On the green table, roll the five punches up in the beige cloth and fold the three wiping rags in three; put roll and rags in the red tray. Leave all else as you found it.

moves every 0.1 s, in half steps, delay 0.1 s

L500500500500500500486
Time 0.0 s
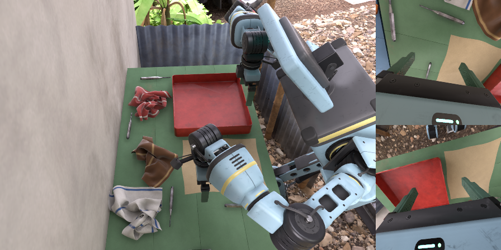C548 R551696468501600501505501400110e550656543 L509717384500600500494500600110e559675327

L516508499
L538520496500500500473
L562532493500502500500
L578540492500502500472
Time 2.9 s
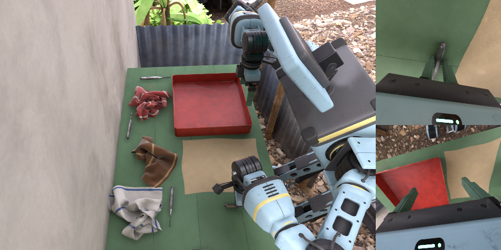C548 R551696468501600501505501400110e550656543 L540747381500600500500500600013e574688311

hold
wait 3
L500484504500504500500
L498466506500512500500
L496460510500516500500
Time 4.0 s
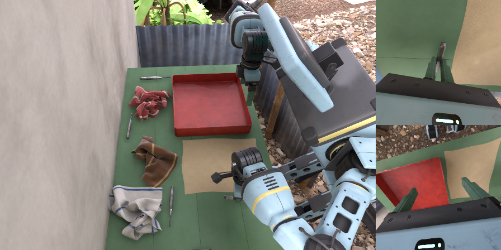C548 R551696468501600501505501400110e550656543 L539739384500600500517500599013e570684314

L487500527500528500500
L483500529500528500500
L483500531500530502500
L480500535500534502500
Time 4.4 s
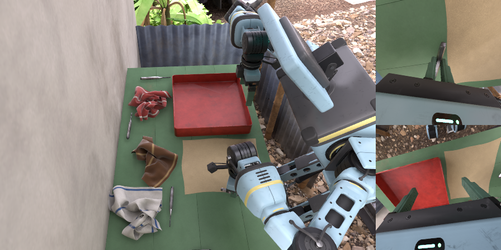C548 R551696468501600501505501400110e550656543 L536739390500600500537500593013e564685319

L478498539500534500500
L476500541500534500500e468494535
L476500541500536500500e470492535
L476500541500536500500
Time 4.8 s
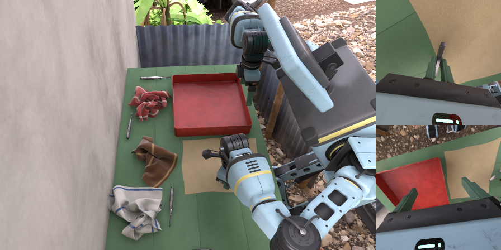C548 R551696468501600501505501400110e550656543 L531739398500600500561500579013e557684327

L476500543500536500500
L474500543500536502500
L474498543502534502500
L476500541502532500500
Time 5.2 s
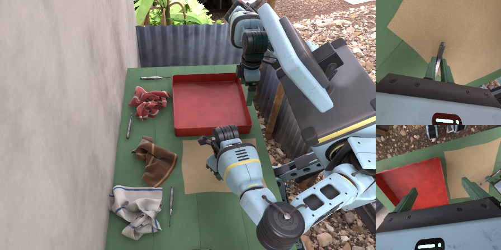C548 R551696468501600501505501400110e550656543 L525739408500600500580500560013e551684336

L476500541500532500500
L476500539500532500500
L478500537500530502500e482498537
L480500533500528502500e484494537
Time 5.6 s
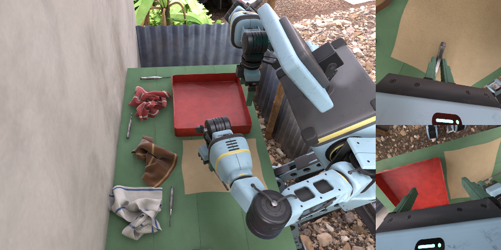C548 R551696468501600501505501400110e550656543 L519739416500600500592500538013e546685345

L483500531500526500500
L485500529500522500500
L487500525500520500500
L489500520500516500500
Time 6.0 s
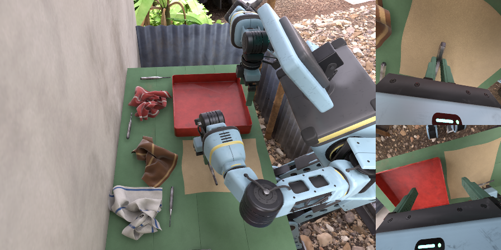C548 R551696468501600501505501400110e550656543 L516739423500600500598500520013e543685352

L493502516500514500500
L493506512502510502500
L496512510502508502500
L498518508500508500500
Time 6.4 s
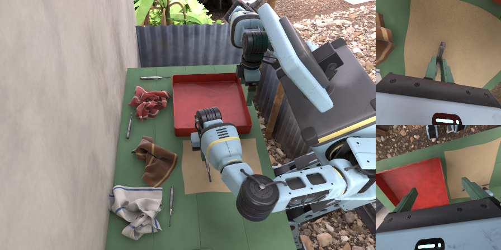C548 R551696468501600501505501400110e550656543 L514741426500600501599500511013e542686354

L498524506498506500500
L498524506500504500500
L500518504500504500500
L500510502
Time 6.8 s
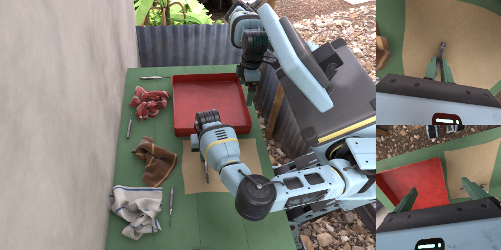C548 R551696468501600501505501400110e550656543 L513745428500600500600500506013e542689356

hold
hold
hold
L500500500500500500510
hold
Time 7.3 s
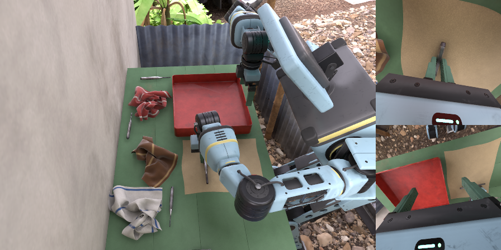C548 R551696468501600501505501400110e550656543 L513746428500600500600500505018e541689356

L500500500500500500508
L500502500
hold
hold
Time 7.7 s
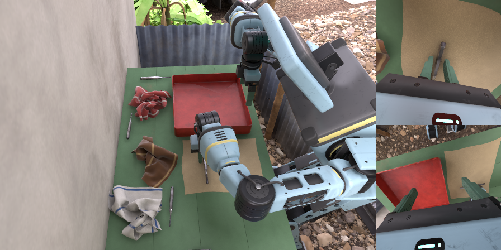C548 R551696468501600501505501400110e550656543 L513747428500600500600500505026e541690356

hold
L498482498
L496464494500500500504e502474498
L492460492
L490468490
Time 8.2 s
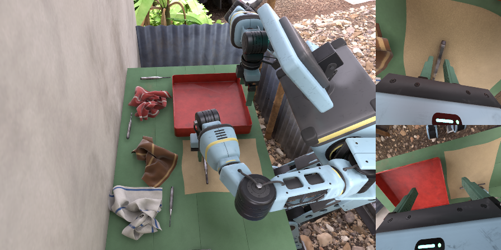C548 R551696468501600501505501400110e550656543 L513742427500600500600500505026e542686356

L485480479
L477492469500502500500
L466500456
L457502444500502500500
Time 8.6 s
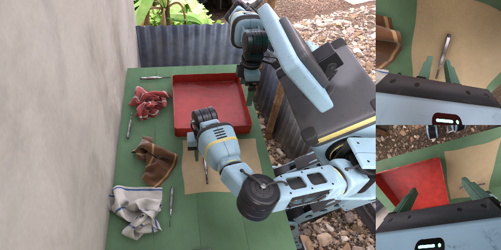C548 R551696468501600501505501400110e550656543 L509738422500600500600500505030e543685352

L449500434500504500500
L445500427500504500500
L442500421500504500500e509498476
L440500421500504500500
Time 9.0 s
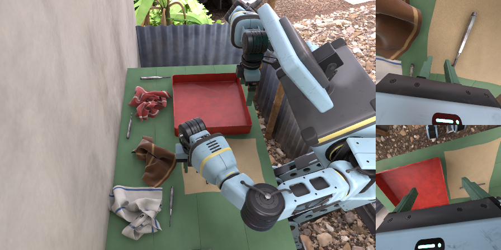C548 R551696468501600501505501400110e550656543 L498738406500600500600500502030e546686346

L443500425500504502500
L449502432500504502500
L457500444
L466500456498502500500
